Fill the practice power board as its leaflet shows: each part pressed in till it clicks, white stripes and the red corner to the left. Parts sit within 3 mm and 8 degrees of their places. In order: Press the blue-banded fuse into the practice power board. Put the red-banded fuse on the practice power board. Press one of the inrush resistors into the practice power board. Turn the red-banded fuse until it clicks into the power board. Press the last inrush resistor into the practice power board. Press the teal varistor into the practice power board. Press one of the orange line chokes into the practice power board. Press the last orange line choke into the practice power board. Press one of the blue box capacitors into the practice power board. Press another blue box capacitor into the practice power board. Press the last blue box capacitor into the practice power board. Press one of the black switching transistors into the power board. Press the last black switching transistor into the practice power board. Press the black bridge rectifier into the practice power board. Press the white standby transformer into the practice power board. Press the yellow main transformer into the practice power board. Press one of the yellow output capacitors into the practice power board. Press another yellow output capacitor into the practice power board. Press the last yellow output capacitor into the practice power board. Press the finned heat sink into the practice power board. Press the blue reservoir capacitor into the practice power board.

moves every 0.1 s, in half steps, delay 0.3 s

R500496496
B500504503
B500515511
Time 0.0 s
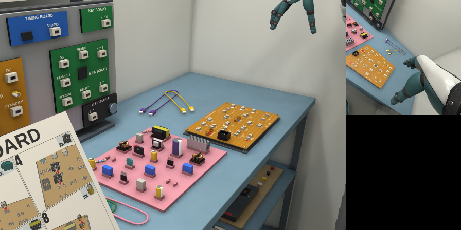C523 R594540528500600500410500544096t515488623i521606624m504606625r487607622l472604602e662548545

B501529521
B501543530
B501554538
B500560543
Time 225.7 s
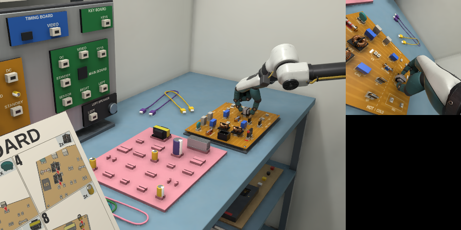C523 R567608529510598518417499555025t515520624i515574626m507545565r490542557l478541552e659551483

Rm500499505r500500502l500500502
Rm500499503
Rr500500502
R498494499r500500502l500500502
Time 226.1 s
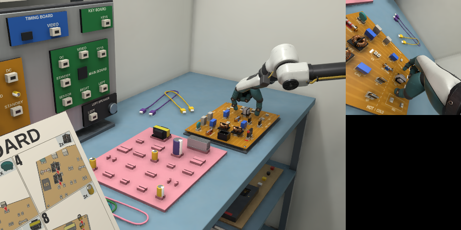C523 R567608529510598518417499555039t515510624i515584626m506544572r490541562l479540556e659551483

R497490497
R490478494r500499501
R476468485499500502500r500499501l501499501
R454464471496500502500
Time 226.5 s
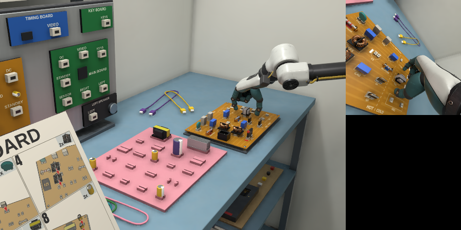C523 R567607529511598518417499555039t515509624i515584626m506543574r490541565l478540559e659551484

R433470459495500503500
R415478449493500505500
R409488446493500505500
R409494446493500502500
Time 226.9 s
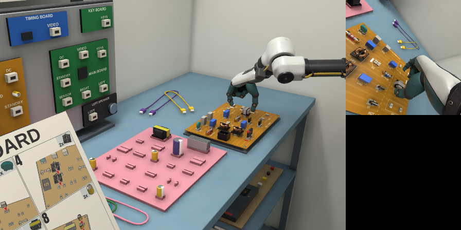C523 R558602525509598516417499555039t515509624i515584626m506543574r490540566l479539560e652556481

R409496446495500503500
R409496444495498503500
R412496446495498503500
R411496448493500505500
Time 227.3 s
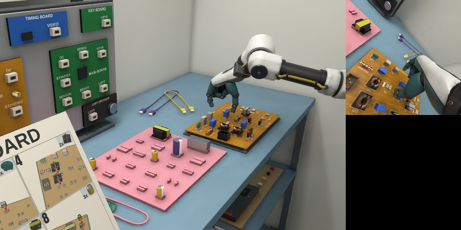C523 R537600513506599510417499555039t515509624i515584626m506543574r490540566l479539560e630568467

R411496448493500505500
R412498446493500505500
R412498446495500506500
R416500447496500505500
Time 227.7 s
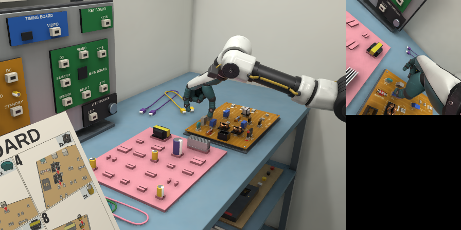C523 R521600503504600506416500555039t515509624i515584626m506543574r490540566l479539560e611569455

R424502454496500505500
R440508462495500503500
R458512472
R479506485
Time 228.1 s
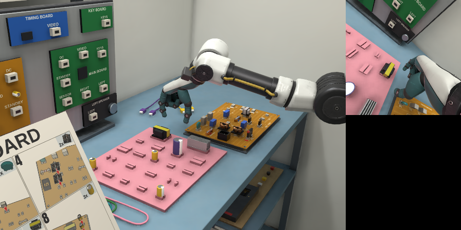C523 R503601493501600502416500555039t515509624i515584626m506543574r490540566l479539560e595564445

R494500492
hold
hold
hold
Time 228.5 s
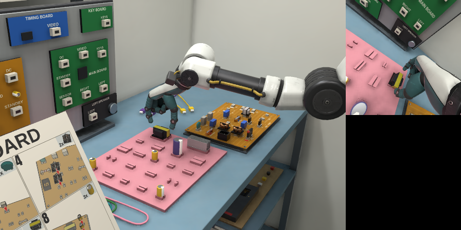C523 R497603490500600500416500555039t515509624i515584626m506543574r490540566l479539560e590561443

R503500500500502503500
R506506500500504503500
R506512500
R501514498
R501518498
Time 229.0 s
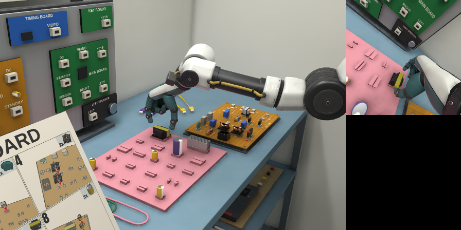C523 R498604490499600500417499556039t515509624i515584626m506543574r490540566l479539560e591562443

R501516498
R503510497
R503504497
hold
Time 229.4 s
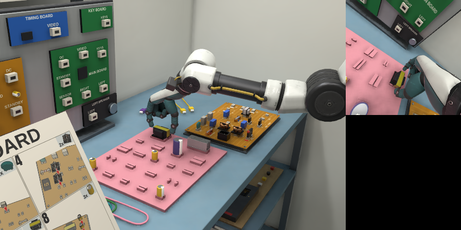C523 R498608490499600500417499556039t515509624i515584626m506543574r490540566l479539560e591562442

R501498498
hold
hold
hold
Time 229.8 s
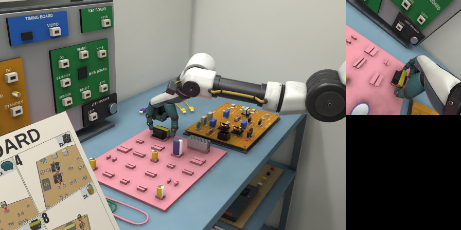C523 R498609490499600500417499556039t515509624i515584626m506543574r490540566l479539560e591563442

Rt500505500i500496500
hold
Ri500496500
Rt500504500i500495500
Rt500504500i500495500
Ri500495500
Rt500499500i500499500
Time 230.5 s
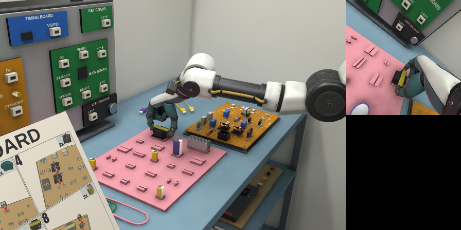C523 R498609490499600500417499556032t515514624i515580626m506543574r490540566l479539560e591563442

Rt500504500i500495499r500500499l500500499
Rt500509499i500490498m500500497r500500497l500500498
Rt500513498i501486497l501500497
Ri501488498m500500497r500500497
Rt501514498i502487498m500500497r500500497l501501497
R503494497m500500497r500500497
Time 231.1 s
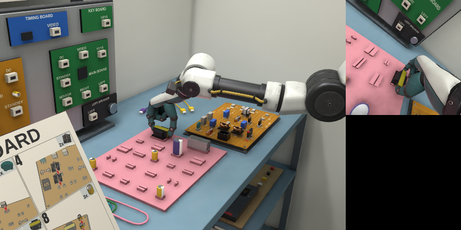C523 R498609490499600500417499556027t515517624i515575625m506543572r490540564l479539558e591563442

R503490497t501513498m500500497r500500497l500500498
R504476501500504500500m500500497r500500497l500500498
R510454506500510500500
R521442518500522500500m500500497r500501497l500501498
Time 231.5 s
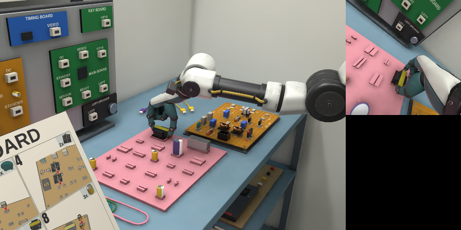C523 R498609490499600500417499556027t515517624i516575625m506543568r491540560l479539555e591563442

R537444531500532500500
R547458540500538500500m500500497l500501498
R550468543500540500500
R550480543500540500500m500501498r499501499l500501499
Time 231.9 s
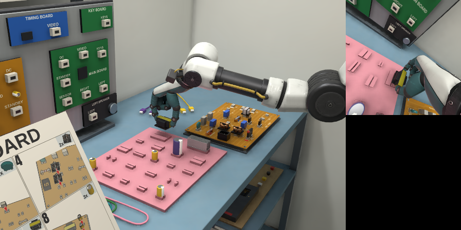C523 R502600493499600500426499567027t515517624i516575625m506543565r491540558l479540553e593563444

R550486543501540498500
R550490543501540498500
R550490543500540500500m500501500r500502499
R550494543500538500500
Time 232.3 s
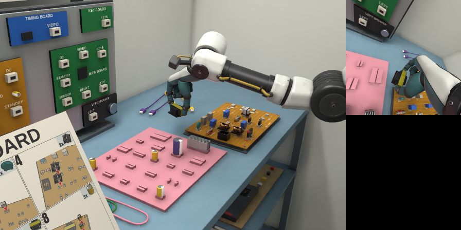C523 R512596503499600500447499585027t515517624i516575625m506544563r490541556l478541551e597565447

R552496541500540497500
R552496541500540497500
R549494541500540500500
R550496543500540500500
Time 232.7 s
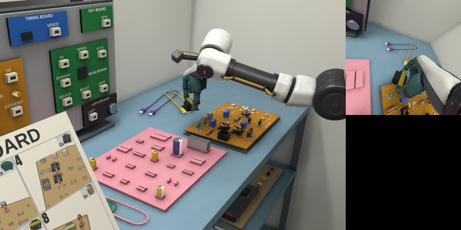C523 R524595513500600500477500597028t515517624i516575625m506545563r490543556l478541551e600565452

R552496544500540500500
R550496543501540498500
R550498543501540498500
R549500541500540500500
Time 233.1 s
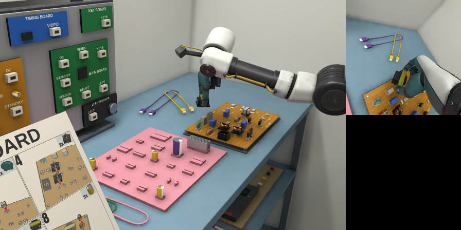C523 R532595521499600500501500600028t515517624i516575625m506545563r490543556l478541551e602563457

R552502544500540500500
R552508541498540499500
R552514541498540499500
R544524535500534500500
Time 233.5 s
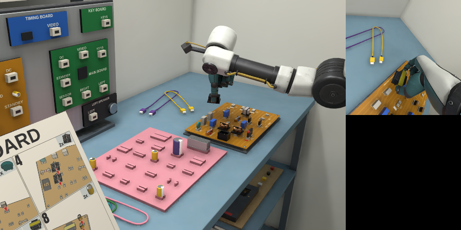C523 R542596530499600500529500596028t515517624i516575625m506545563r490543556l478541551e603561463

R532534527501528498500
R521530515501518498500
R509512505
hold
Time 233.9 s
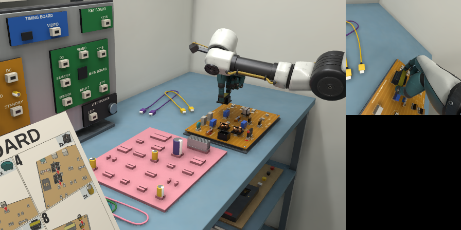C523 R551602538500600500552500585028t515517624i516575625m506545563r490543556l478541551e603558467

R503496497
hold
hold
R501498498500502500500
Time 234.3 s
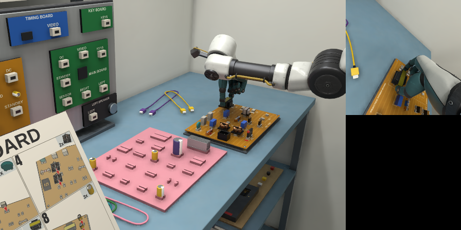C523 R552604539500600500555500584028t515517624i516575625m506545563r490543556l478541551e602557467

R504500498
R503500497
R503500497
R503500497t502513498i500487498
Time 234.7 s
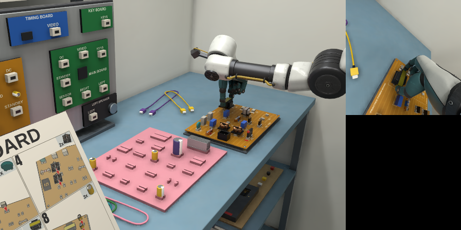C523 R552605539500600500556500583028t515517624i516575625m506545563r490543556l478541551e602557467

R503500497
R503500497
R501500498
hold
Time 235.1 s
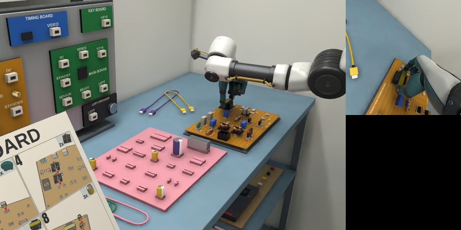C523 R553606539500600500556500583028t516517624i515575625m506545563r490543556l478541551e602557466

hold
hold
R501500498500498500500
R501504498502494501500
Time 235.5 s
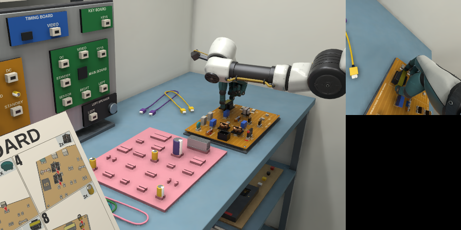C523 R552606539500600500556500583028t516517624i514575625m506545563r490543556l478541551e602557466

R503508497
R501506498
R501506498
Rt500513498
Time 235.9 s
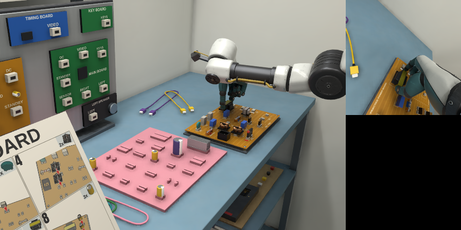C523 R552608539500600500553500585028t516517624i514575625m506545563r490543556l478541551e603558466

R501506498
R501504498
R501500498
R501496498
R501492498
R503490497
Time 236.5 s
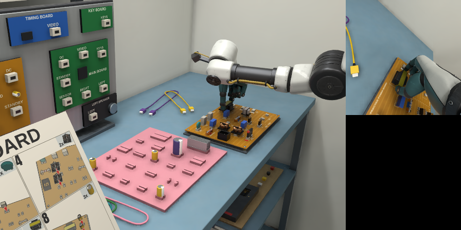C523 R552608539500600501553500585028t515517624i514574625m506545563r490543556l478541551e602558466

hold
hold
R501494498t500511499i502490499
Rt500504500i501497500
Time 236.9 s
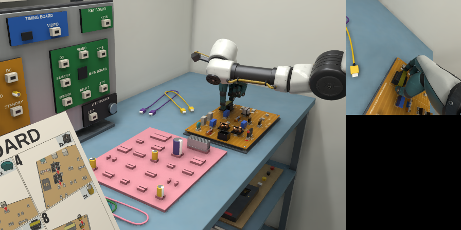C523 R553607539500600500553500585028t515517624i514575625m506545563r490543556l478541551e603558466

R501492498t500499500i500501500
R501486498t500497500i500503500
R501468498t500495500i500505500
R503452497t500494500i500507500m500499505r500498504l500499502
R503462497t500497500i500505500m500500506r500499504l500498505
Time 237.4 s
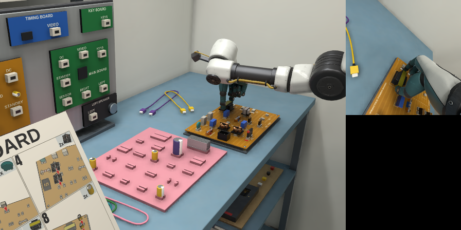C523 R552607539500600500553500585030t515515625i514576626m506545563r490543556l478541551e603558466

Rm500500506r500498507l500499504
R501496496t500501500i501500500m500500506
Rm500499505r500500504l500500502
Rm500499504r500500502
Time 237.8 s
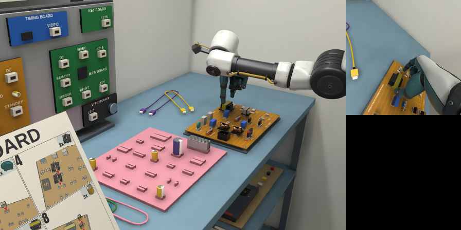C523 R553600539500600501553500585038t515510625i514582626m506545568r490541559l478540554e604557468

Ri500501500m500499503
Rt500495501i502507501m500500513
Rt500487501i505513501m499509532r500500501
Rt500480499i506519499m499538547l501500501
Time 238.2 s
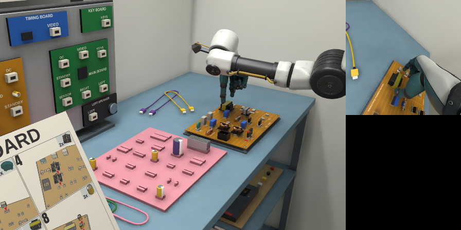C523 R552600539500600500553500585037t515511625i515582626m506544573r490541564l478540557e604557467

Rt500482498i506517498m500560539r500500502l501500502
Ri504511498m501546521
Rm501528503
Rm501512499l500499501
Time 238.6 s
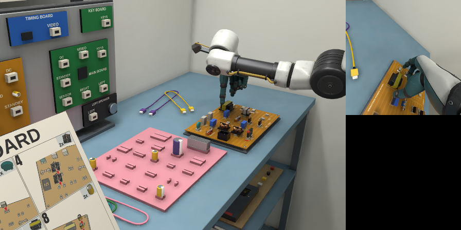C523 R553601539500600500553500585081t515492624i521601625m505575622r490541565l479540558e604557467

hold
hold
hold
R493488478500488500500t500510502i501494501m500494500
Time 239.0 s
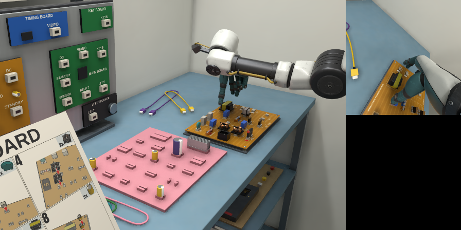C523 R553601539500600500553500585096t515488623i523605624m506604626r490541566l479539559e604557467

R484480457500474503500t500517502i501488501m500488500
R477482441500464503500i500488501
R476486438502462504500t500511500m500489500
R473492433502460504500t500508499i500493499m500489500
